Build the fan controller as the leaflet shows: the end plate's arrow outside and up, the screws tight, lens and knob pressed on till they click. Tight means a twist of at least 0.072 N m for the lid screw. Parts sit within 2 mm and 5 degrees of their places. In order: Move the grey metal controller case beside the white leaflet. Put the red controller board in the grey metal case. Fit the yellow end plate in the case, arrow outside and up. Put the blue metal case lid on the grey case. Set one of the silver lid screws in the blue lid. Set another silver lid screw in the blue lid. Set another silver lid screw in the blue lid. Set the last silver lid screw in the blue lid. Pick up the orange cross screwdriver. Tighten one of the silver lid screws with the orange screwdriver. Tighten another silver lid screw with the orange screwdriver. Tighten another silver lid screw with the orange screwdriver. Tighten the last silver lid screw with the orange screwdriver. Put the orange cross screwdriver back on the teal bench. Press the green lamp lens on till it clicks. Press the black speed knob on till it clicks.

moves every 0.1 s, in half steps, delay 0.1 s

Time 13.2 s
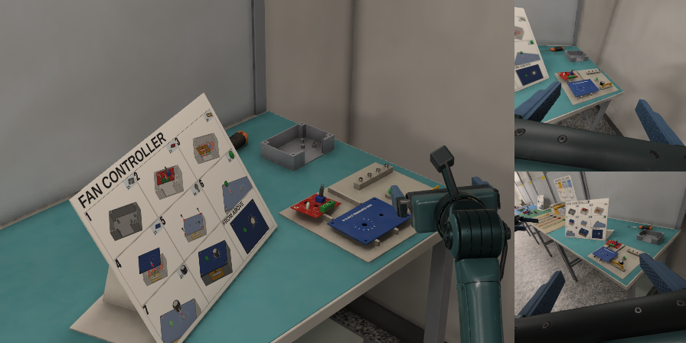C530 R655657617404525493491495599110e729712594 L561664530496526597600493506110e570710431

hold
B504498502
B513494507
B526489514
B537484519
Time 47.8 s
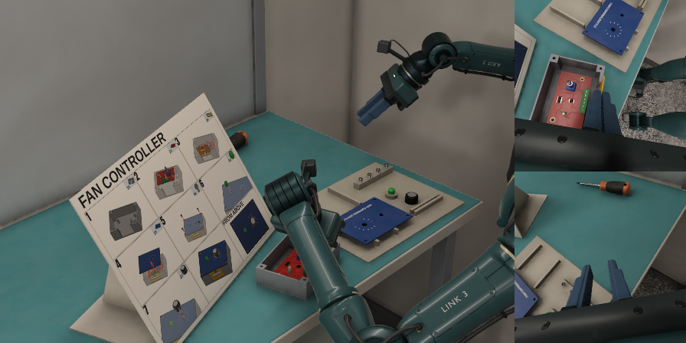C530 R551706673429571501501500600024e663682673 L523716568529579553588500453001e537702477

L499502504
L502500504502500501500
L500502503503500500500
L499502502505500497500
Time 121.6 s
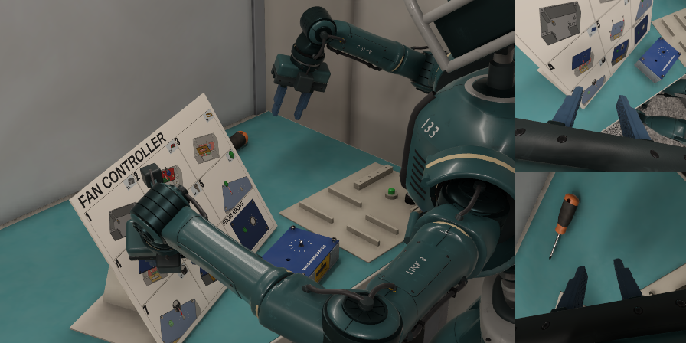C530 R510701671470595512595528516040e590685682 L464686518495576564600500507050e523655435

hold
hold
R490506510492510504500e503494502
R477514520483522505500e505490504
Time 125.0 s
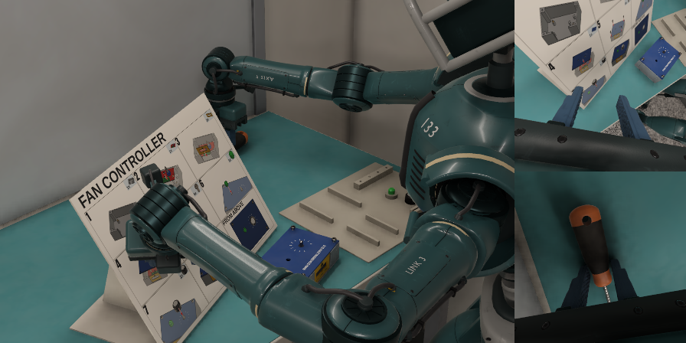C530 R475732687500600500580500439028e545683661 L464686518495576564600500507050e523655435

hold
hold
R500478500 L514492511507504498500
R500456500 L530484527515510497500
R500438500500498500500 L552474544525518497500
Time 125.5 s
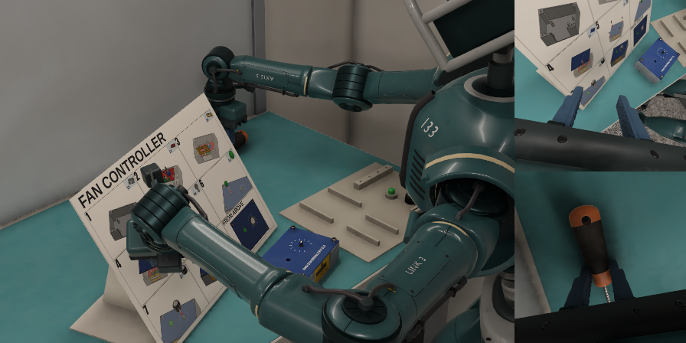C530 R475731687500600500580500439027e546682662 L465685519497575566600499506050e523655435

R501432496502494501500 L568466559532522495500
R509442482503480510500 L579464568538526494500
R521458468503464515500 L583468569541528494500
R526470457505456519500e558536533 L586472569542528492500
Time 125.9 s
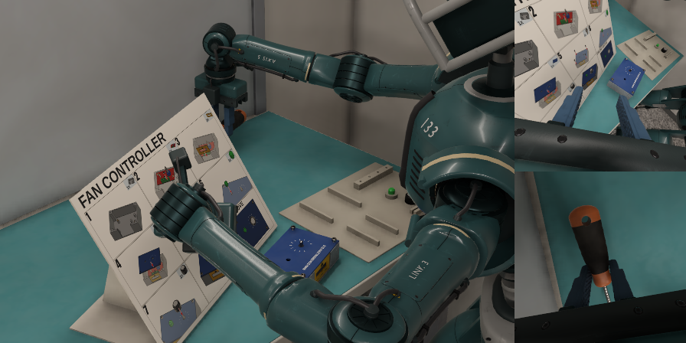C530 R476717685496600501584504446027e548680665 L479678531511558581599497489050e525657434

R526474452504450521500e560536527 L586480569542528492500
R527478450504448521500 L575490570535524495500
R527478450505450522500 L562500567525516497500
R526478449508450522500 L542508554514508498500e474508520
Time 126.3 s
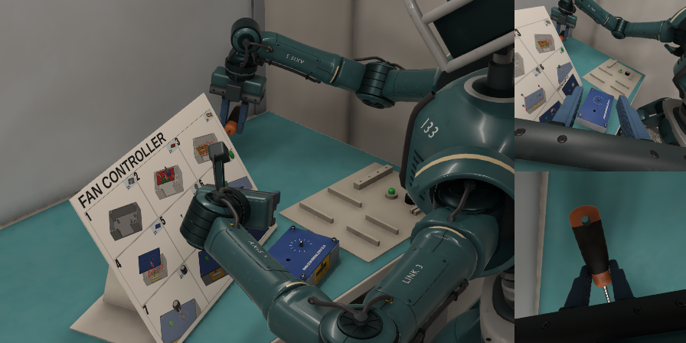C530 R481711675481598502596519480027e561686672 L497674546530532590595499468050e522660436

R526478449509448520500 L520508536e479500517
R524478450511448519500 L508504519501502498500e486500512
R524476450513450518500
R524476447513450518500
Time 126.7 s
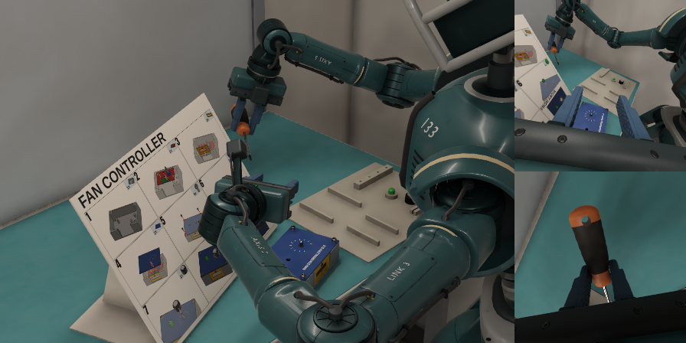C530 R487706663466594499592534520027e571688676 L503676555535526590593500464050e518662439

R524476447515450517500
R524476447518450517500
R522476446518450517500
R522478446519450515500
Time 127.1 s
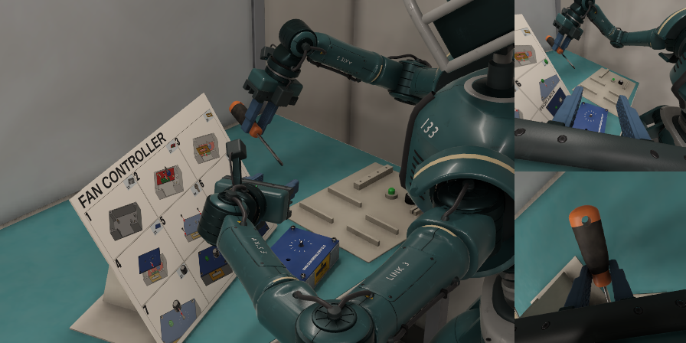C530 R492701651455589495572540557027e578688679 L503676555535526590593500464050e517662439

R522478446520450513500
R522476443521450512500
R521476442521450512500
R521478442521452509500
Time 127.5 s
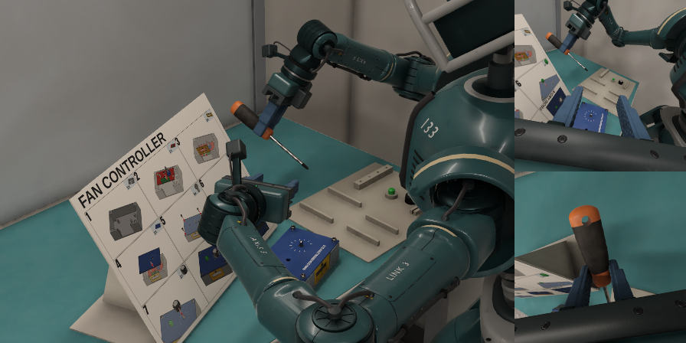C530 R497696639449585490539534586027e580686680 L503676555535526590593500464050e517662439

R522478441522450507500
R520480439523450506500
R519480438523450506500
R517482437525450504500
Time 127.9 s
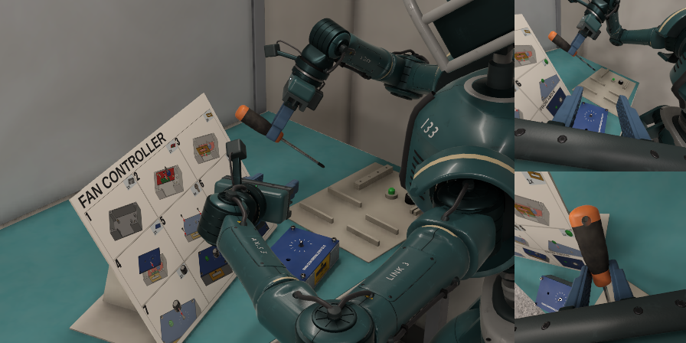C530 R502691626449584485502518598027e574685679 L503676555535526590593500464050e517662439

R517482437524450502500
R517484434522450497500e437474476
R516486431522450495500e438460479
R515488430521450493500e441442478
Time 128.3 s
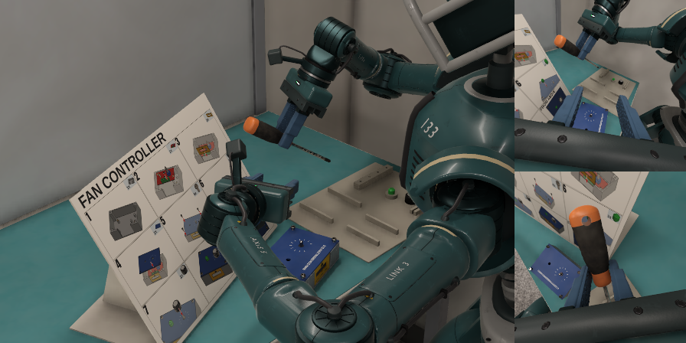C530 R505687611454587482464500593027e562681674 L503675555535526590593500464050e517662439

R515488430520450491500e440432473
R515490427519448489500e441432465
R511492425517448485500e436446452
R510492423514450483500e438448443
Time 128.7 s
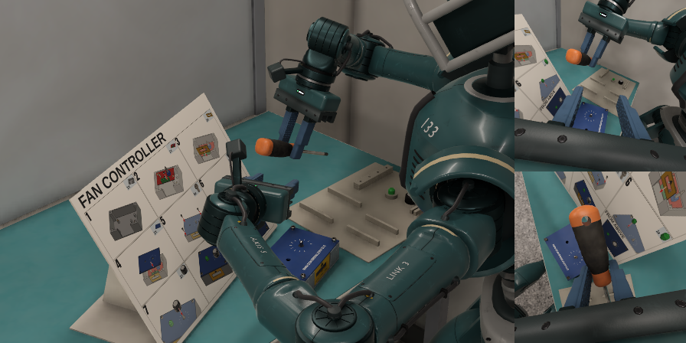C530 R508685595468593481430490571027e548667668 L503676555535526590593500464050e517662439

R510494423511452480500e442454438
R510496436507460482500e454470443 Le499500502
R507498452504472485500e468478454
R502498476502486491500e485486478 L500500500
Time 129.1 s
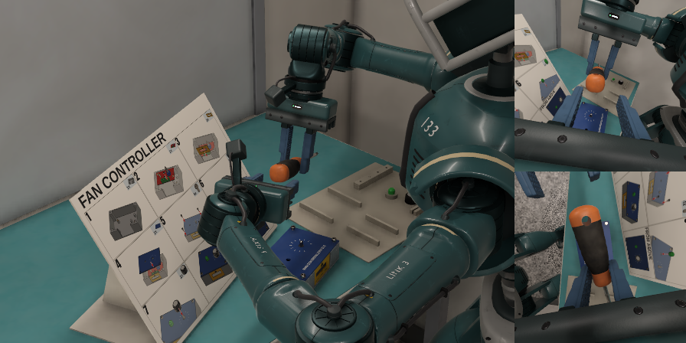C530 R510684579489598482409497541027e535658655 L503676555535526590593500464050e517661439

R501500493e497494495
hold
hold
hold
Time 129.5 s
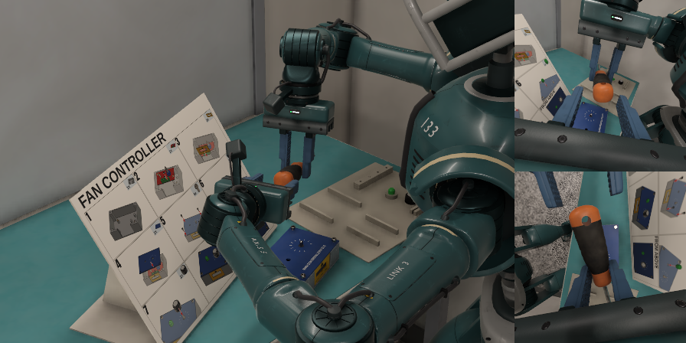C530 R510684576494598482407500536027e533656652 L503676555535526590593500464050e518661439

hold
hold
hold
R499500502
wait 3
L509504515499496502500
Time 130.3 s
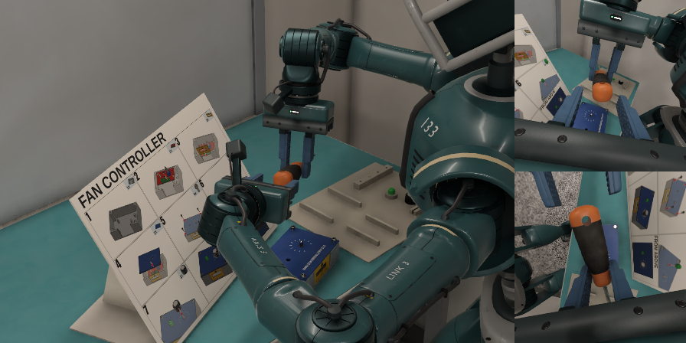C530 R510684576494598482407500536027e533656652 L503676555535526590593500464050e518661439

L516506531499492502500
L517508539
L516512541
L516512538
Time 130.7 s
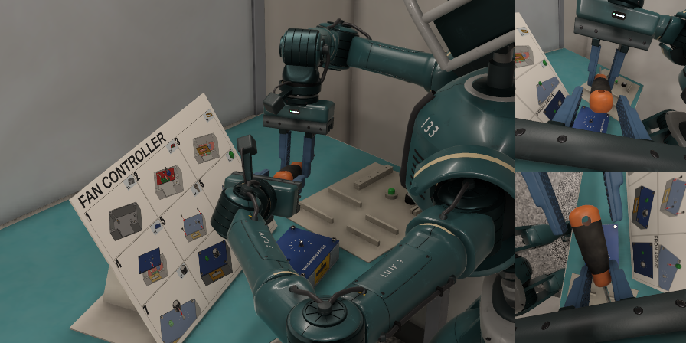C530 R510684576494598482407500536027e533656652 L506677562531526591595500467050e515662441

L512510533
L506506518
L501502506
L500500500
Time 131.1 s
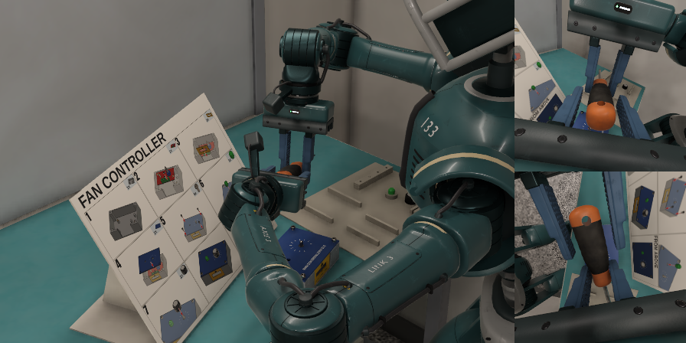C530 R510684576494598482407500536027e533656652 L508679568531526591595500467050e511662446

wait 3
L500500500502498501460
L500500500502498501460
L500500500500500500460
L500500500498502499463
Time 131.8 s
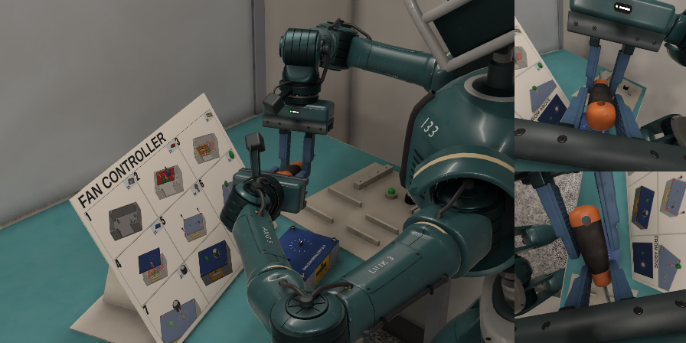C530 R510684576493598482407500536027e533656652 L508679568530526592595501468034e511663445

hold
R502500501502498501500 L500500500500500500500
hold
hold
